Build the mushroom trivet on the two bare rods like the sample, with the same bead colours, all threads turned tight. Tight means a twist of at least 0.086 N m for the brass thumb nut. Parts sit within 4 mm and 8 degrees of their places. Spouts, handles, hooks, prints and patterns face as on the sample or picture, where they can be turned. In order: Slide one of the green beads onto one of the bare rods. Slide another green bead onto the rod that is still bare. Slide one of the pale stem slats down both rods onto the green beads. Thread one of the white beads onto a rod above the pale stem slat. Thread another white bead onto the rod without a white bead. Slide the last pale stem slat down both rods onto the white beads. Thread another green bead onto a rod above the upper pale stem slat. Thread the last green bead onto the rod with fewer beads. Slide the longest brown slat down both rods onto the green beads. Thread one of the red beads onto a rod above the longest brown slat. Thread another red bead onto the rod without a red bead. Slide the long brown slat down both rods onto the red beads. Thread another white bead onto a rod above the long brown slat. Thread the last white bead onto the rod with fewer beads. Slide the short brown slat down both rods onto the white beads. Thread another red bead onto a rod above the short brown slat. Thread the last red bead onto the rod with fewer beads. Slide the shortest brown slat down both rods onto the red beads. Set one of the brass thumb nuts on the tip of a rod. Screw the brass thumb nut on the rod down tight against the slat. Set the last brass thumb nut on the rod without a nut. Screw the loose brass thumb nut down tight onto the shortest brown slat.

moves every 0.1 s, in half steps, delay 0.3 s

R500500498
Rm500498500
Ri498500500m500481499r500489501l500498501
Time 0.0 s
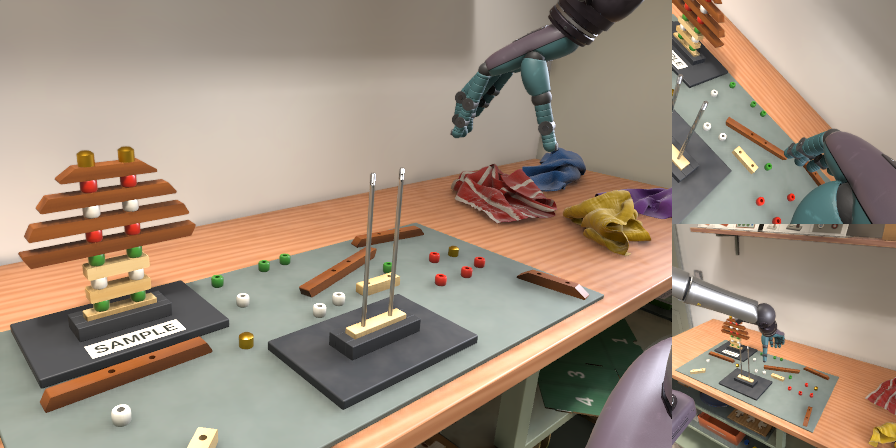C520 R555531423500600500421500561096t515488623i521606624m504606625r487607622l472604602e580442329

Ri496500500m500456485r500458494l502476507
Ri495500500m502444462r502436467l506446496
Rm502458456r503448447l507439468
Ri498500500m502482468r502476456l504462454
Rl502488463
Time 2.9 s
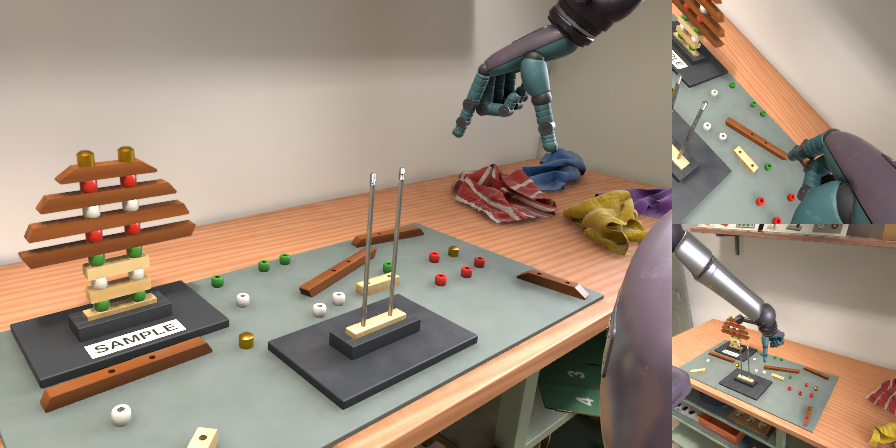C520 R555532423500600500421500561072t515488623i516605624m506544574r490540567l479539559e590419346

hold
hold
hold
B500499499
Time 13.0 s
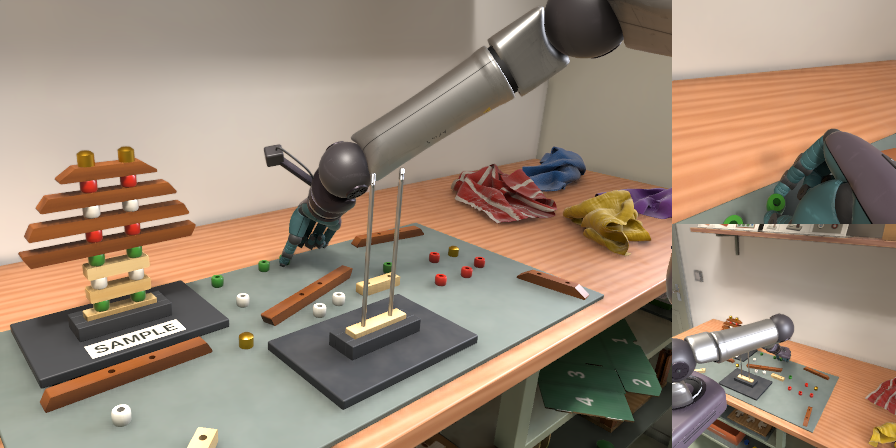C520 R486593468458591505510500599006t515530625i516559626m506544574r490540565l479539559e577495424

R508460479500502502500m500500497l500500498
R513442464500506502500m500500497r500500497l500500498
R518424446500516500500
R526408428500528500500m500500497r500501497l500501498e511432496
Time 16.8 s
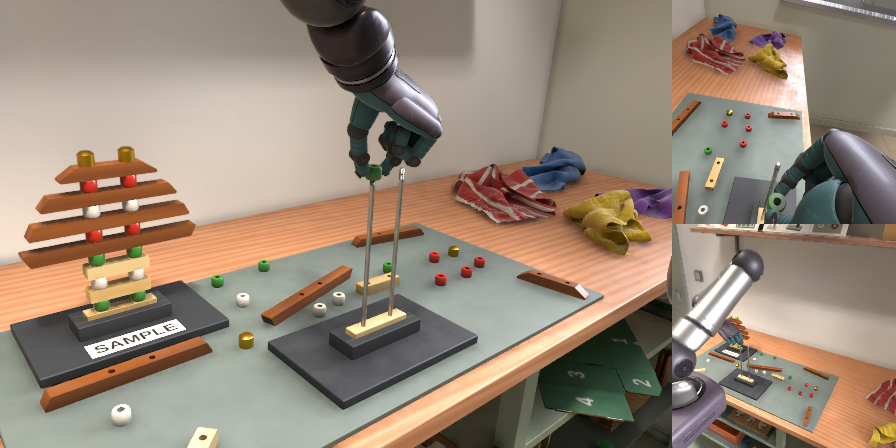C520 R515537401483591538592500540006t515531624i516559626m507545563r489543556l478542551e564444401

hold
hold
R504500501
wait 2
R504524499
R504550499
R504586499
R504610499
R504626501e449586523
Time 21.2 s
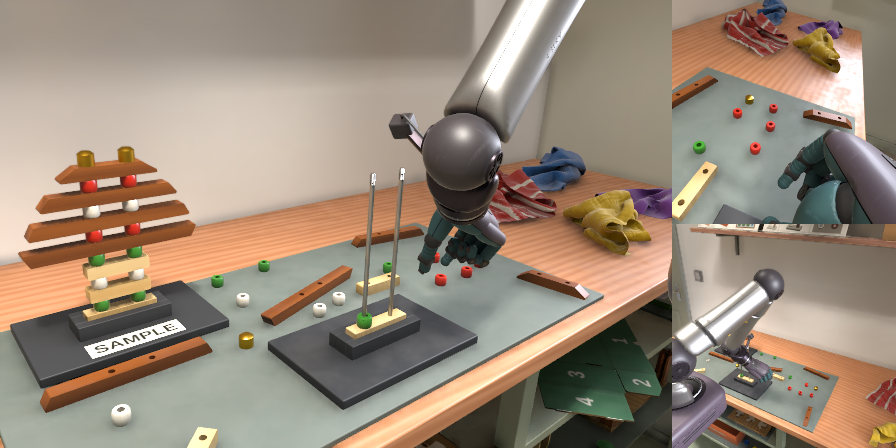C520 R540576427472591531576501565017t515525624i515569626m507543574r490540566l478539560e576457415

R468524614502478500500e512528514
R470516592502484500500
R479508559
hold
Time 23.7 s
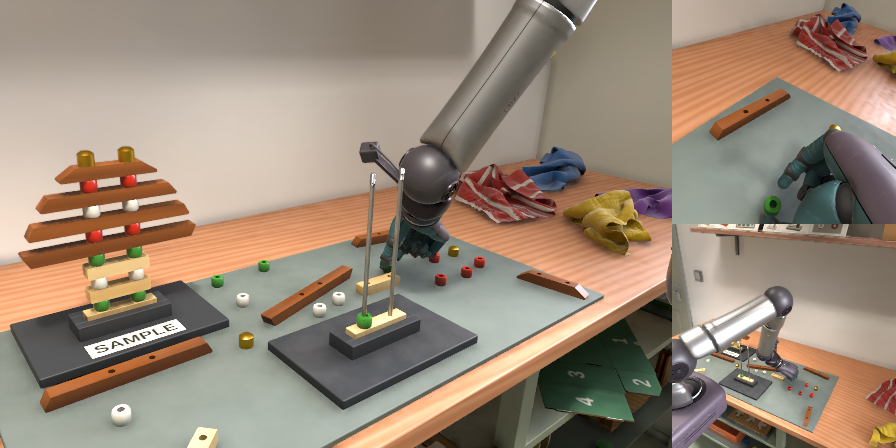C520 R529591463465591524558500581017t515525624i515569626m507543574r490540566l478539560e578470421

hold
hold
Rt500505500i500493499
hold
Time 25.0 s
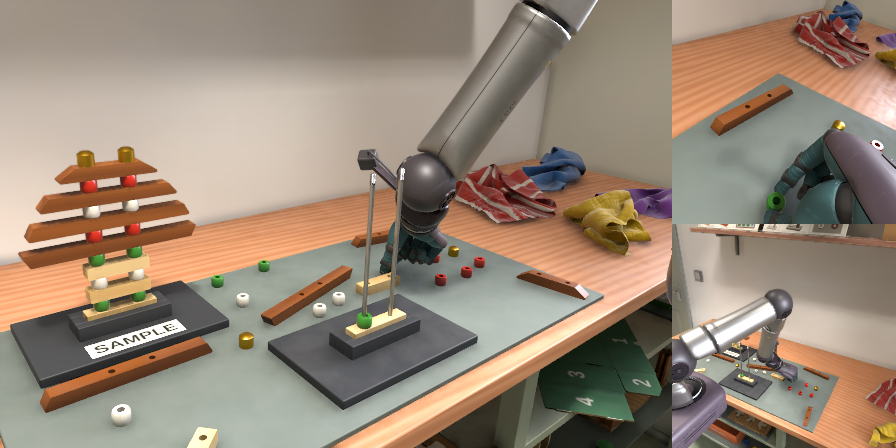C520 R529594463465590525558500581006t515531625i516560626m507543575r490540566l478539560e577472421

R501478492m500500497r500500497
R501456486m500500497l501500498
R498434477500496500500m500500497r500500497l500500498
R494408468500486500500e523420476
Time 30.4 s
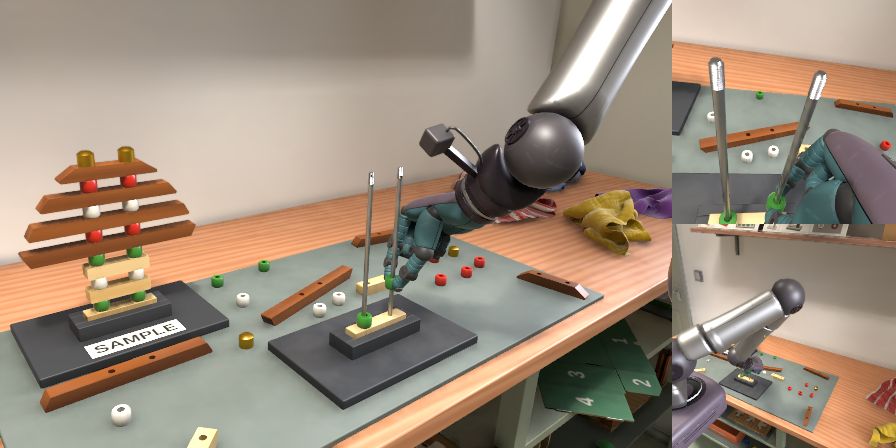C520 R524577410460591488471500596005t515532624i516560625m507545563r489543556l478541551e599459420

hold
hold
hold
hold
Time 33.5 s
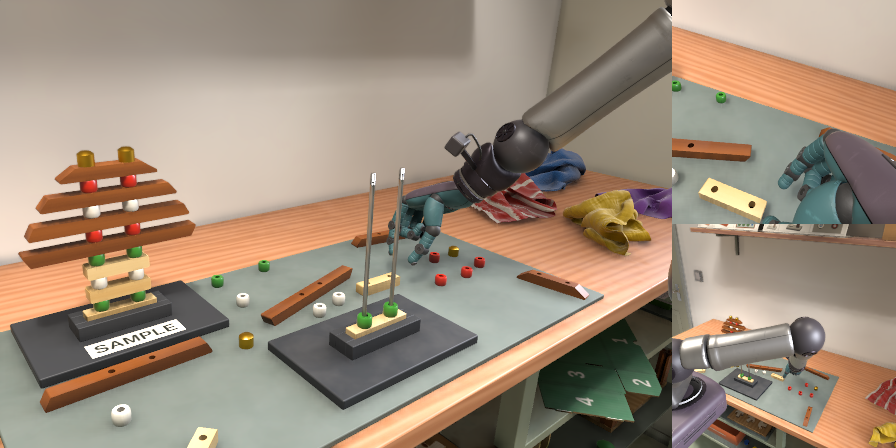C520 R533585455466590474439500579016t515525624i515569626m506543574r490540566l479539559e626478421

R481534484
R492528490
hold
hold
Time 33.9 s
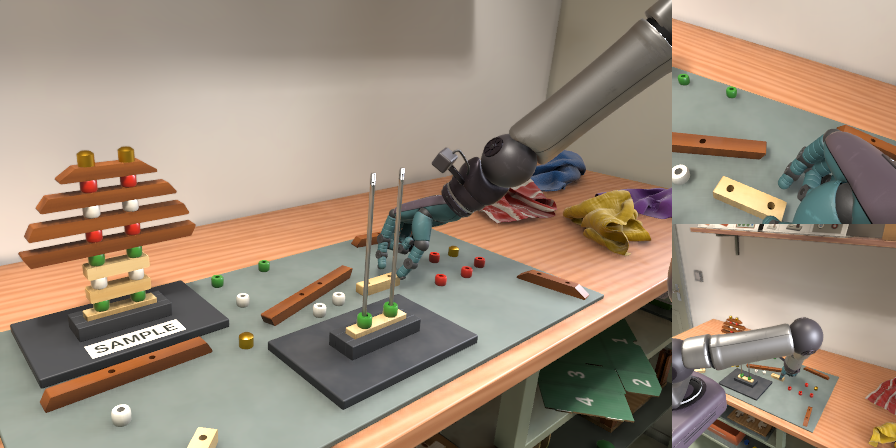C520 R528591452467591474438500579016t515525624i515569626m506543574r490540566l479539559e622480423

hold
hold
Rt500504500i500494500
hold
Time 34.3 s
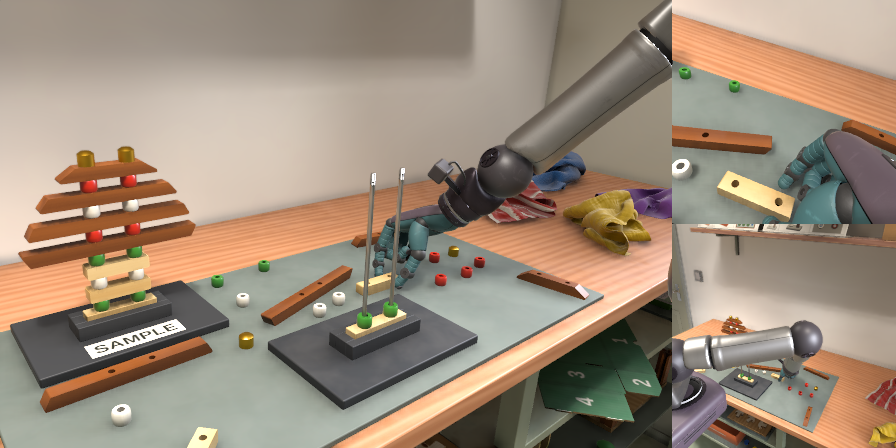C520 R527594451467591474438500579016t515525624i515569626m506543574r490540566l479539559e620483424

Rt500504500i501494500
Rt500504500i501494500
Ri501494500
Rt500503500i500494500
Rt500504499i500494498
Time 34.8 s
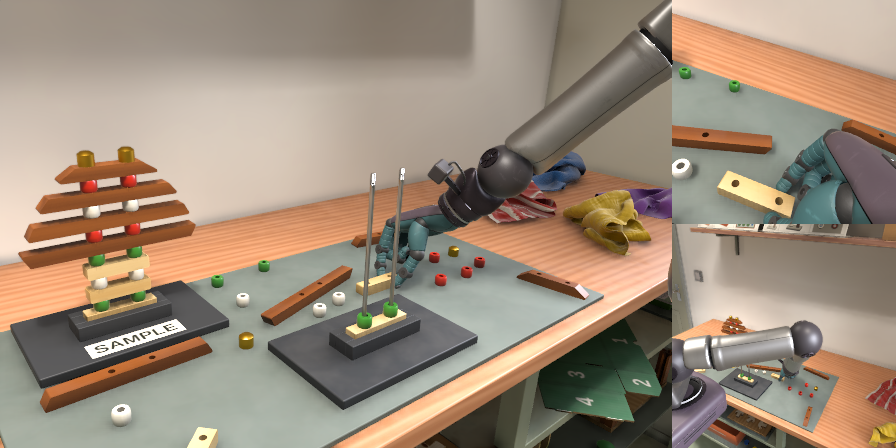C520 R527594451467591474438500579009t515529624i516563626m506544574r490540566l479539559e620483424

Rt501510497i502490496m500500497r500500497l500500498
R500498498t501515495i502486494l501500497
R503486496i502487495r500500497
R503470493t501516495i502486495m501500497r500500497l501501497
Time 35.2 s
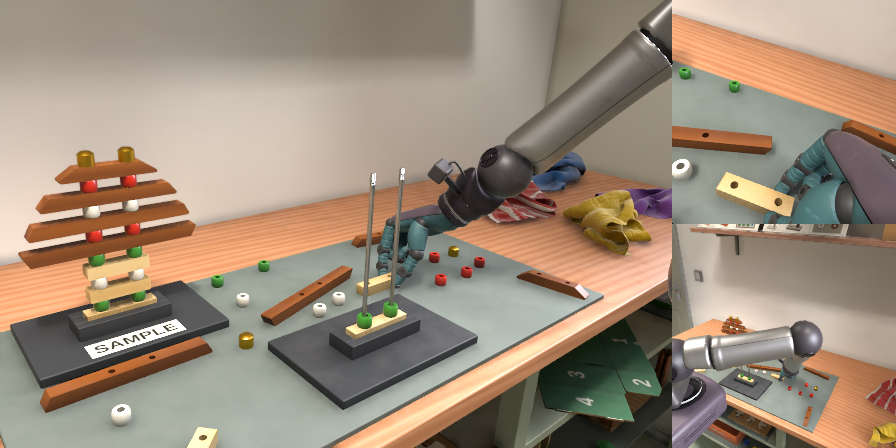C520 R527593451467591474438500579007t515530625i516560626m506544574r490540566l479539559e620483424

R505446487r500500497
R504422480m500500497r500500497l500500498
R502398470m500500497r500500497l500500498
R499380461
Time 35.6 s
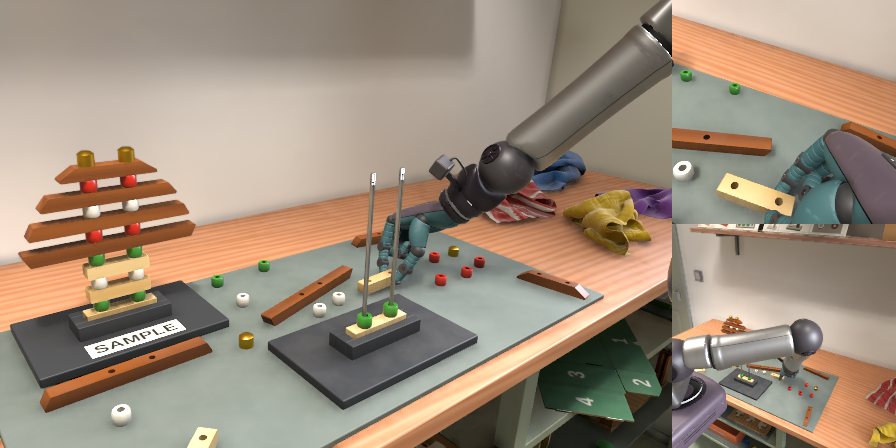C520 R528591451467591474438500579006t515531624i516559625m506544570r490540562l479540556e621482424

R497370453m500500497r500501497l500501498
R494366448500498500500
R492368444m500500497l500501498
R489370439
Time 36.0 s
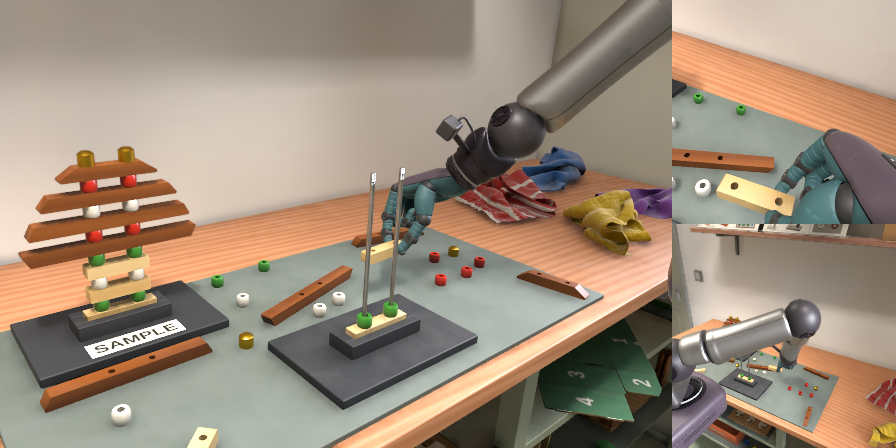C520 R528575447467591474438500579006t515531624i516559625m507544567r490540559l479540553e621468420

R487374430m500501498r499501499l500501499
R484378424
R482386413498498502500
R481398405m500500499r500502499
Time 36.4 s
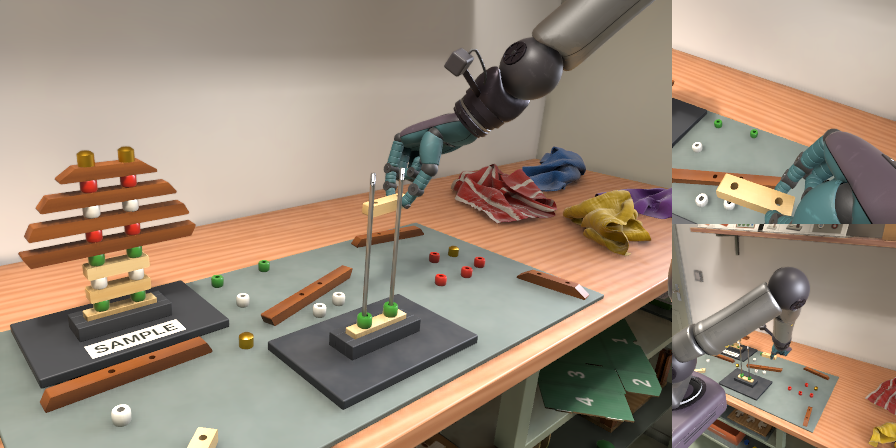C520 R526555438467591474438500578006t515531624i516559625m507544564r490541557l478541551e620448410

R486422400
R491450399500498500500
R499480410
R503500427
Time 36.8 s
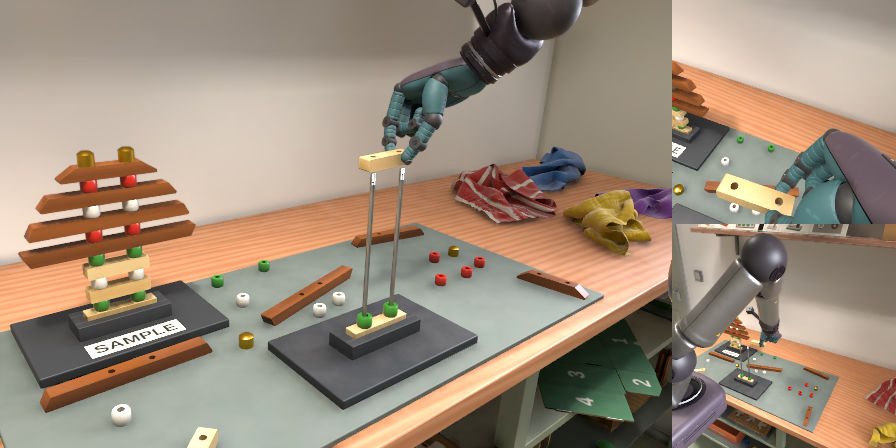C520 R524537425467591474438500578006t515531624i516559625m507545563r490543556l478542551e618431396

R505506454
R505504474
hold
hold
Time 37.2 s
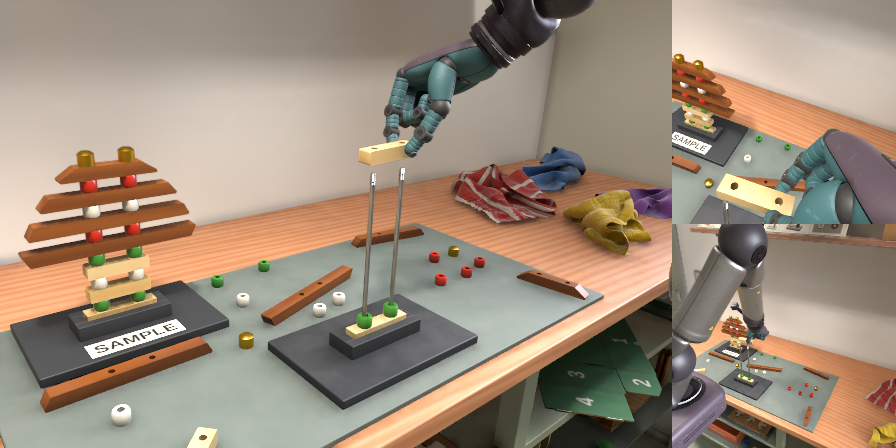C520 R523533411467591474437500578006t515531624i516559625m507545562r490543555l478542551e616423386

R502500498
hold
hold
hold
R500502500495502505500
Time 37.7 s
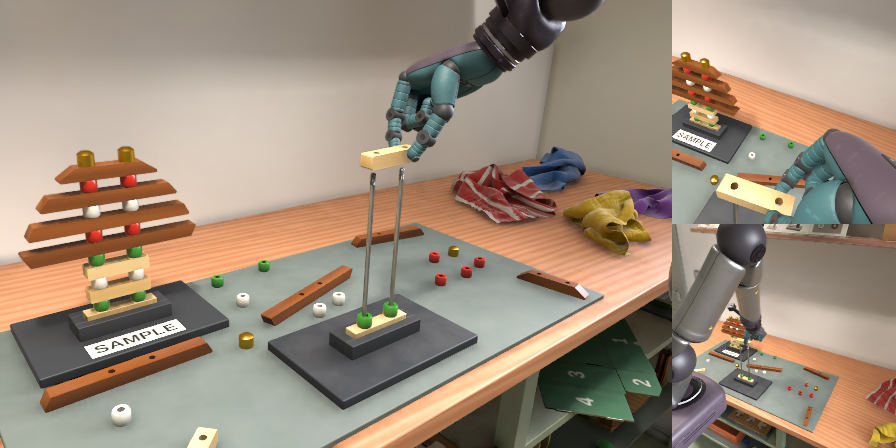C520 R523534409467591474437500578006t515531624i516559625m507545562r490543555l478542551e615422385

R500506500492504509500
R500510500
R500512500
R500512498
R500514498
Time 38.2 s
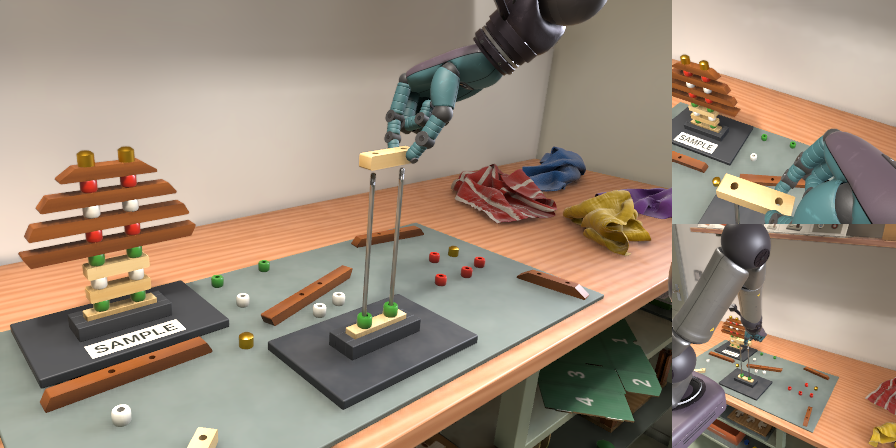C520 R523534409464589472438500578006t515531624i516559625m507545562r490543555l478542551e617424387

R502514498
R502512498
R502508498
R500504498500502500500t503515495
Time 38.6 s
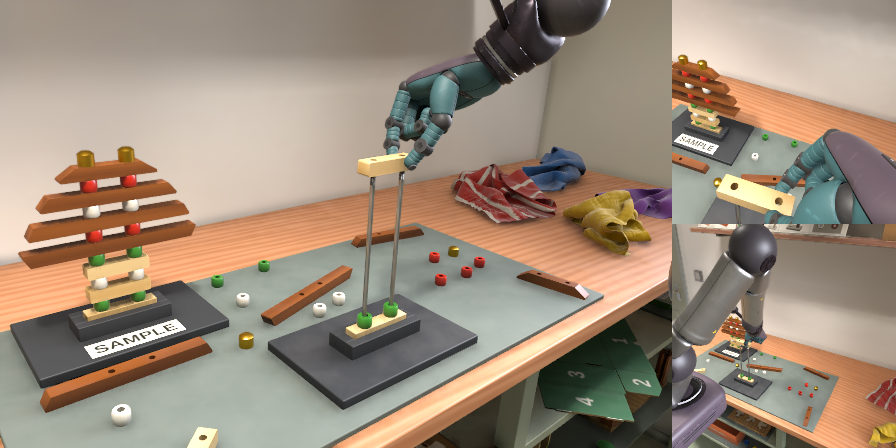C520 R523536409463588471438500579006t515531624i516559625m507545562r490543555l478542551e618426390

hold
hold
R502500498
hold
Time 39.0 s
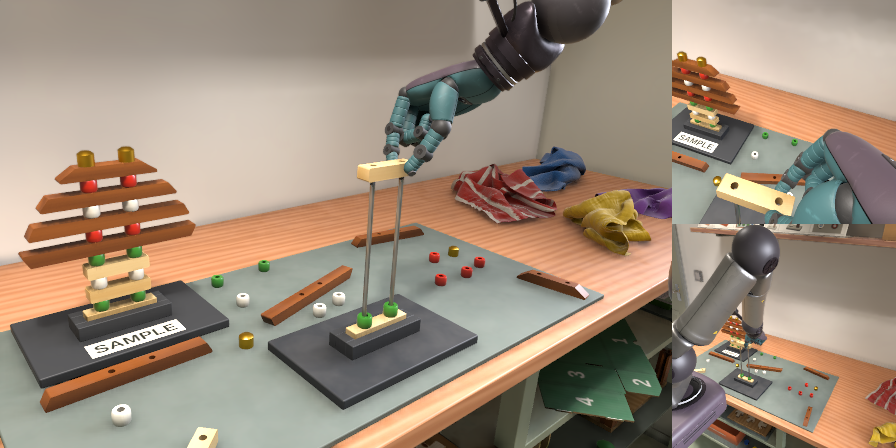C520 R523538409463588471439500579006t515531624i516559625m507545562r490543555l478542551e617427392

R502508498
R502528498
R500556498
R500586498
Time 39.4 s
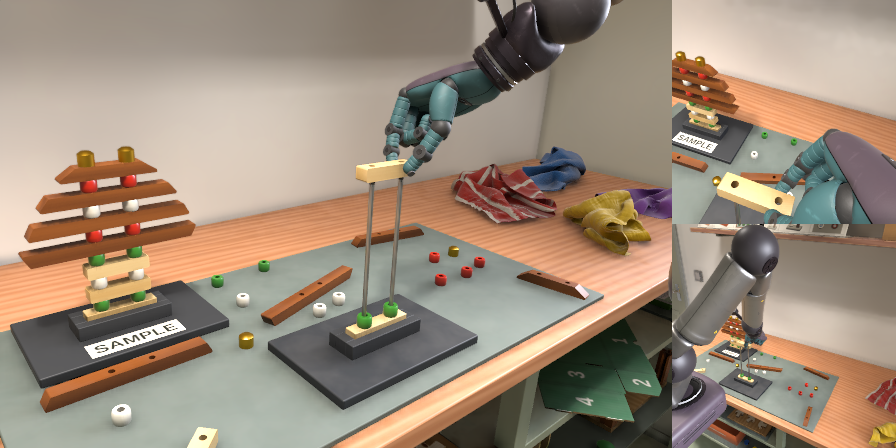C520 R523538409463588471439500579006t516531624i516559625m507545562r490543555l478542551e617427392

R500606498
R502618498
R502622498
R502624498
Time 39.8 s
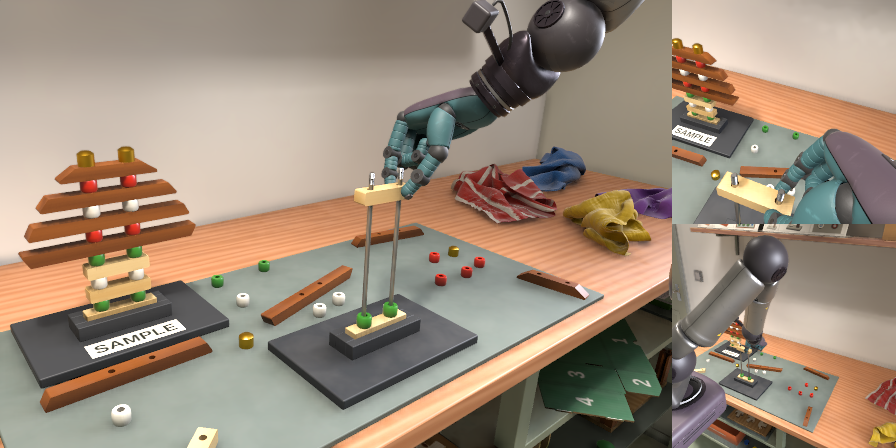C520 R523547409463588471439500579006t516531624i516559625m507545562r490543555l478542551e615432398

R503618496t500515496
R503602496
R503580496
R500556498
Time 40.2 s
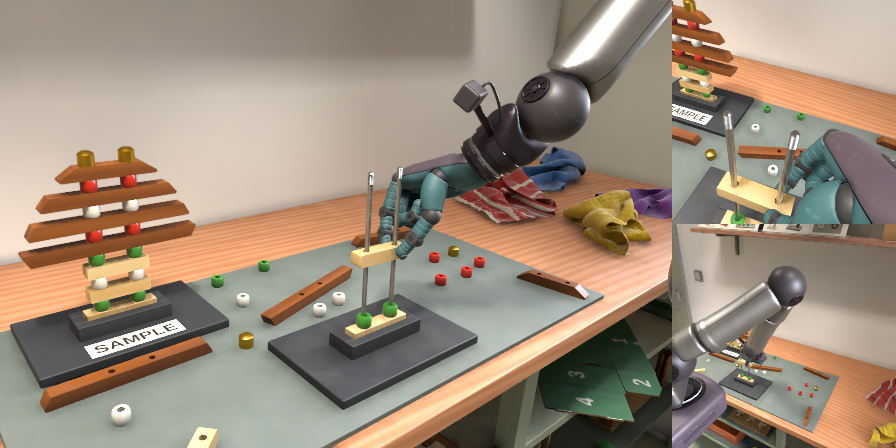C520 R523566410463588471439500579006t516531624i516559625m507545562r490543555l478542551e612448413

R500534498
R500518498
hold
hold
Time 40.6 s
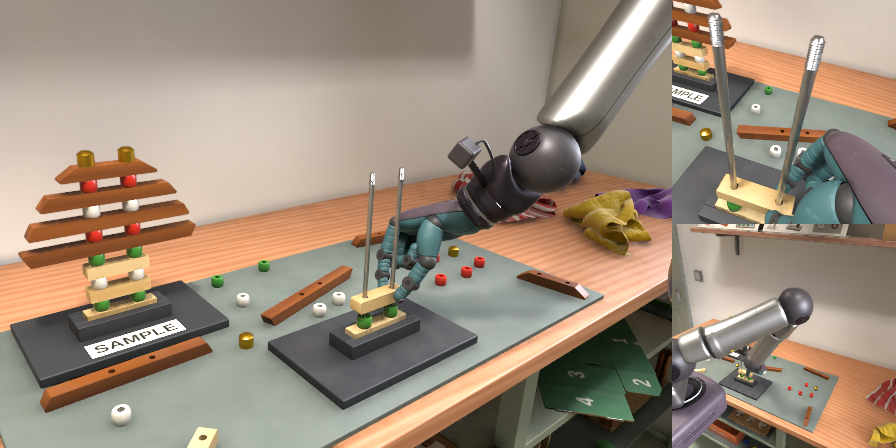C520 R523579409463588471439500579006t515531624i516559625m507545562r490543555l478542551e610463421

hold
Rt501509498i501491498
R502498500t500502500i500499500
Rt500498500i500502500
R504496501t500496500i500504500
R506494501t500494499i500508499m500500502r500499501l500499501
R507490503t500494500r500499502
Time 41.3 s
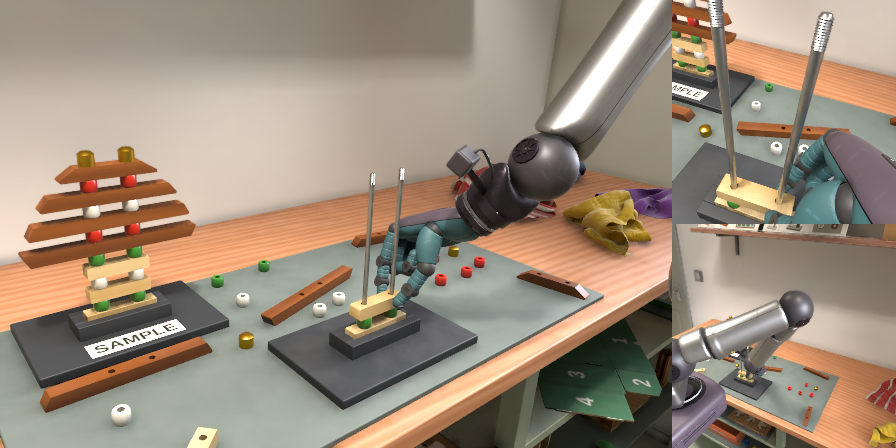C520 R523581409463588471439500579007t515530624i516560626m507545562r490543555l478542551e609465421

R515482509t500498500m500499507r500498506l501498505
R521472518m500500506r500499504l501499504
R527464529m500500506r500498507l501499506
R528462544m500500505r500499505
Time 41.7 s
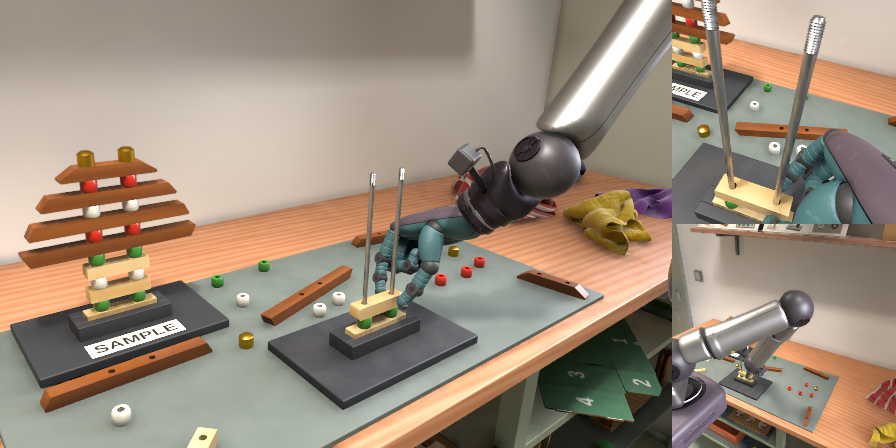C520 R523580410463588471439500579016t515525624i516567625m507545564r490542556l478541551e610464421

R520470555500502502500m500499504r500499504l500499504
R506484564497508504500r500500502l500500502
R484502574497516506500
R463520578494526509500
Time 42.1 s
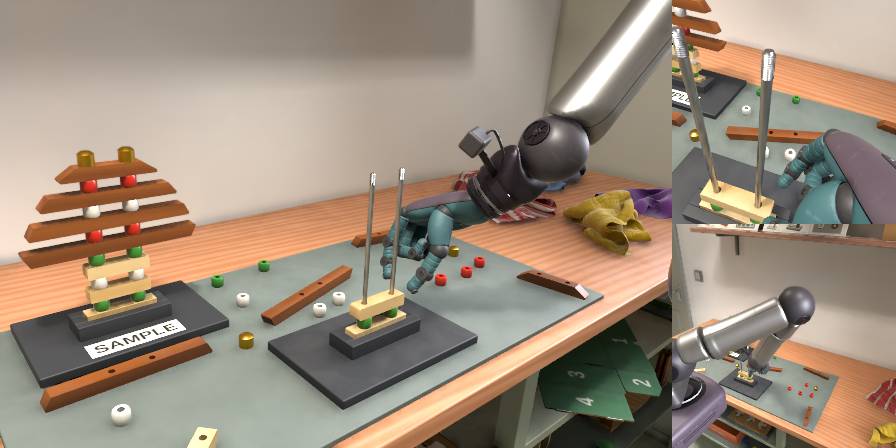C520 R527575414463588471439500579017t515525624i516569625m507544571r490540564l479539558e616460418

R445538577494534511500
R438552570494536511500
R441556554497526507500
R450552537499516504500m499500501
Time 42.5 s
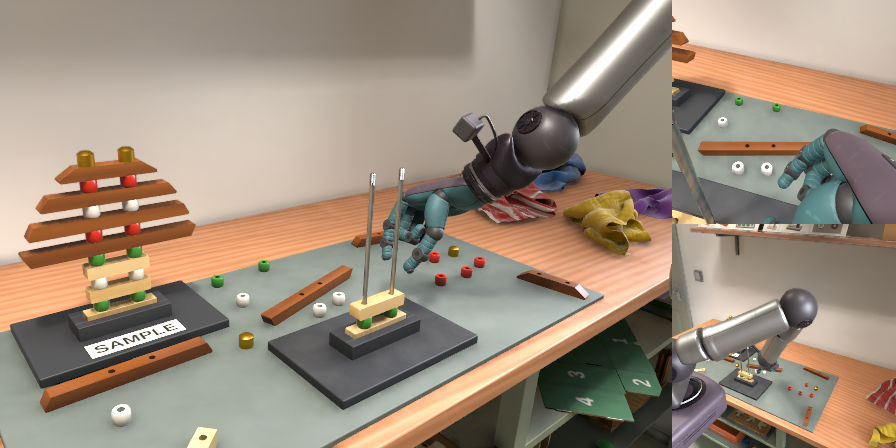C520 R526574425459587473445500583016t515525624i516569625m507543573r490540566l479539560e618462418

R468536520
hold
hold
hold
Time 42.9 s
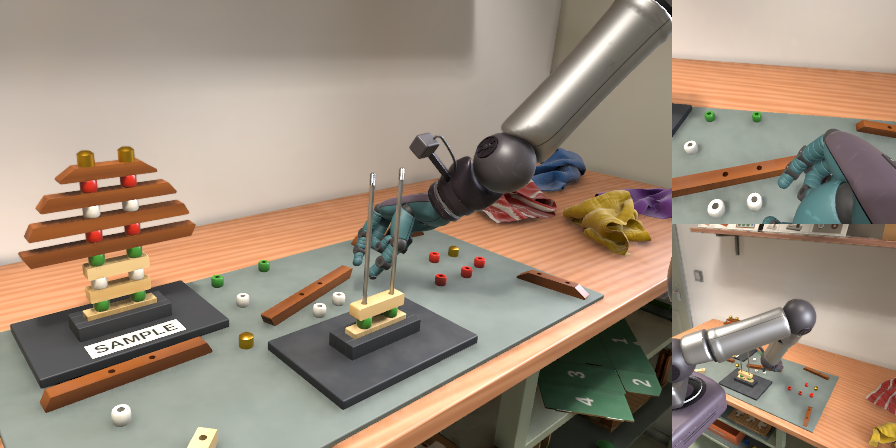C520 R516583435451584477458501591016t515525624i516569625m507543574r490540566l479539560e610472424

hold
R485512491e493520505
R472524485e478532508
R465536481e470542511
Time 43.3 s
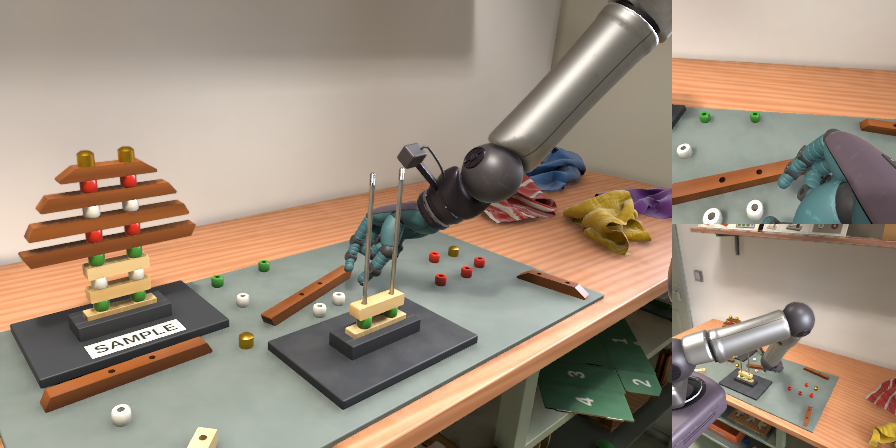C520 R514585437450584478459500591016t515525624i516569625m506543574r490540566l479539560e607474425

R470538484e466540510
R479534490e478536508
R491526494e487528506
R496516497e495518503
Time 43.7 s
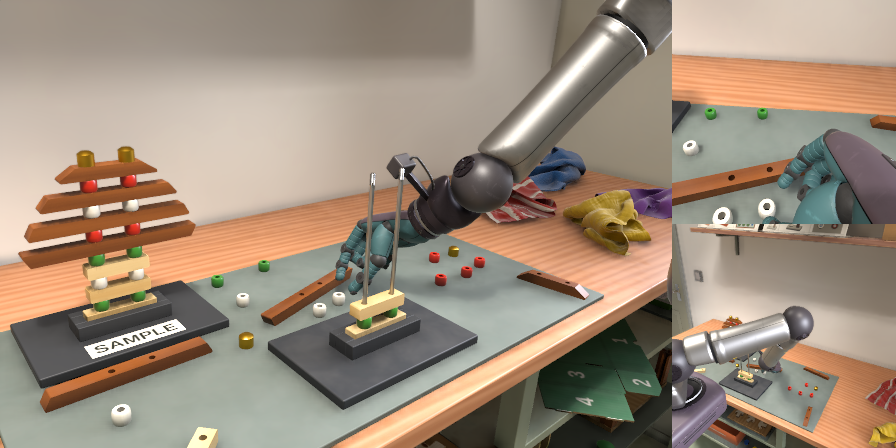C520 R510589435450584478459500591016t515525624i516569625m506543574r490540566l479539560e605478425

Re496508501
hold
hold
hold
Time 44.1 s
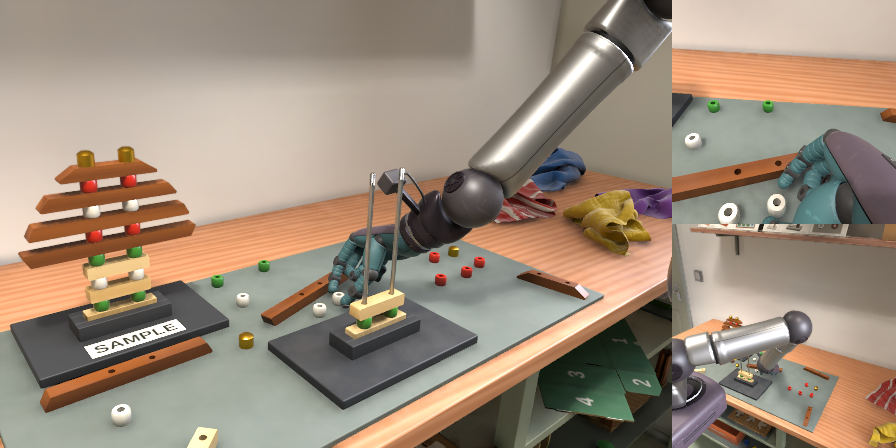C520 R508593434450584478459500591016t515525624i516569625m506543574r490540566l479539560e602483427

Rt500504500i499497500
hold
Rt500504500
Rt500504500i500496500
Rt500504500
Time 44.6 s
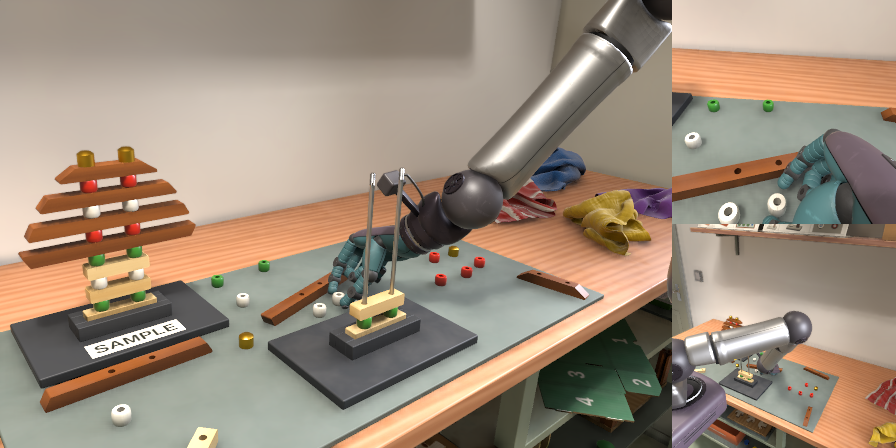C520 R508594434450584478459500591014t515527624i515568625m506543574r490540566l479539560e602483427

Ri500496500
Rt500504500i500496500
Rt500504500i500496500
Rt500499500i500499500
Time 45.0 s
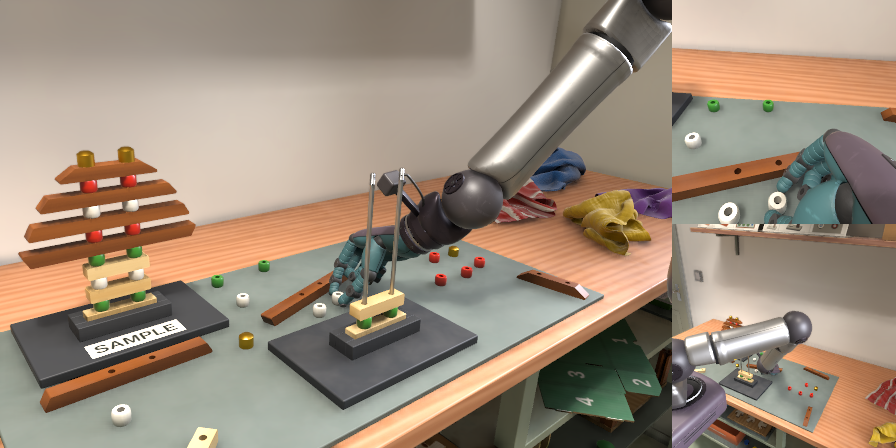C520 R508593434450584478459500591007t515531624i515564625m506543574r490540566l479539560e602483427

Rt500503499i500496499m500500499l500500499
Rt500508497i501492497m500500497r500500497l500500497
Rt501510497i502491497l501500497
R502492498t501510497i501491497m500500497r500500497
R502480500m500500497r500500497l501501498
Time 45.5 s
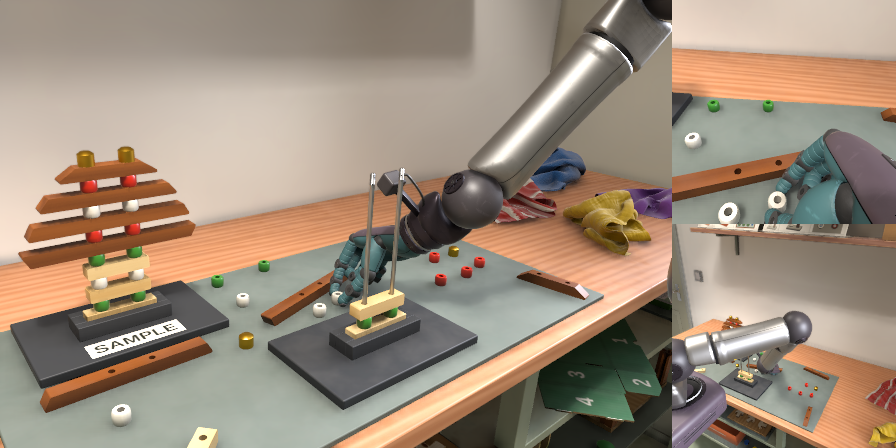C520 R508593434450584478459500591006t515532624i515562625m506543574r490540566l478539560e602483427

R502460502500508500500m500500497l501500498
R503440505500518500500m500500497r500500497l500500498
R503420507500530500500m500500497r500500497l500500498
R505404505500540500500
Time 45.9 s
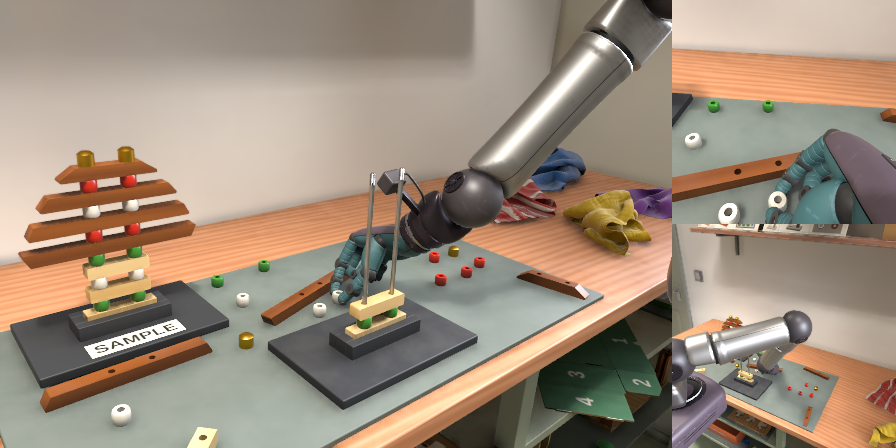C520 R508593434450584478459500591004t515533624i515561625m506544571r490540562l479540556e602482426

R505394505500546500500m500500497r500501497l500501498
R506388503500550500500
R506386501502550500500m500500497l500501498
R508384500502550500500
